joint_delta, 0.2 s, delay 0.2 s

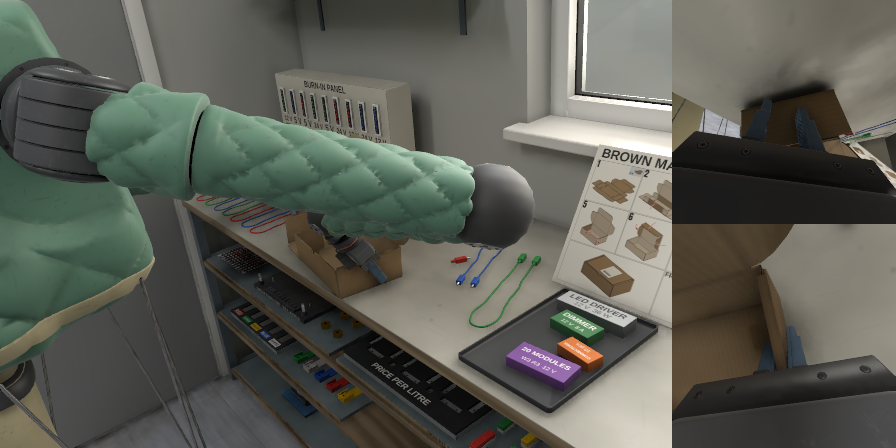R joints 67 38 -105 117 -150 81 -73, 646 -97 22, 47 -12 -88, -24 -97 0, 10. L joints 29 47 -41 102 80 -79 86, 698 247 51, -7 -51 -86, 79 -55 26, 35. Torso joints 778. Base. Camera -111 -1029 699, 53 75 -41, 77 -62 -13

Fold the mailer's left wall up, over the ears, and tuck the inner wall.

R495497496496483504509499 L496512499541485527360509 B500500500
